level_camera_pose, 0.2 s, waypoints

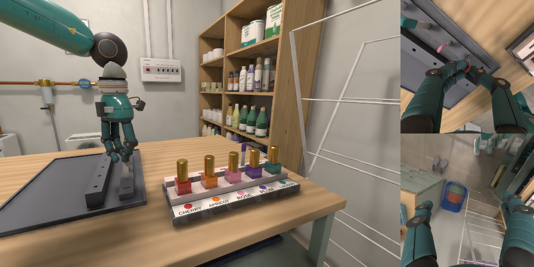R 347 -137 -130, 0 100 0, -70 0 71, 126, tips 0 -75 146, 12 74 147, -12 74 147. L -192 156 392, 0 100 1, 86 0 -52, 2, tips 0 10 145, 12 -8 147, -12 -9 147. Base. Head 45 14. Camera 240, 0 25 97, 100 0 0
R587466217500600500430500571126t500500500i500500500m500500500 L452539348500600501586500448002t500500500i500500500m500500500 B500500500 E500500

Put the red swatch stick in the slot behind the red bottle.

L452539348500600501586500448000t500497500i500503500m500504500 E499500
